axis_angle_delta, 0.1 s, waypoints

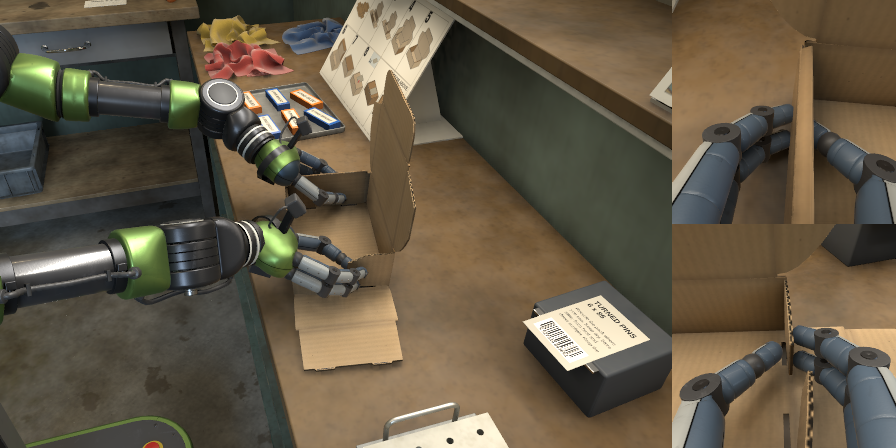R 530 -100 37, 88 -20 -43, -18 -98 7, 7, tips 0 -10 144, 12 14 148, -12 14 147. L 576 112 29, 81 -11 -57, -16 -99 -4, 3, tips 0 21 143, 12 1 146, -12 1 145. Base. Camera 343 -656 554, 23 77 -60, 96 -29 0

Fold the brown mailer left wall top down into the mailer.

right position: -0.1 0.2 -0.1; rotation: -0.74 -0.67 -0.01 1.2; gripper: 0.7; thumb: 0.0 0.0 0.0; index: 0.0 0.0 -0.1; middle: 0.0 0.0 0.0
left position: 0.0 0.0 0.0; rotation: 0.33 -0.90 0.27 0.2; gripper: 0.0; thumb: 0.0 -2.4 -1.1; index: 0.0 2.0 -1.3; middle: 0.0 1.8 -1.1
base: 0.0 0.0 0.0
